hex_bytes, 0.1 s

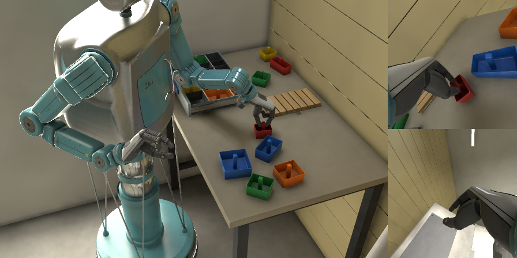R -94 816 929, 92 11 -38, 10 -99 -4, 11, tips 15 28 125, 15 65 126, 6 43 74. L 232 1048 1334, 0 100 0, -100 0 -9, 2, tips 15 -35 124, 16 -58 125, 6 -44 73. Base. Camera 1107, -2 62 78, 100 3 0

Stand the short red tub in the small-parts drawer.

800800800800800800E158008008008008008008008008007F98097EE800800800FF98008008008008008008007FD7F2800800800
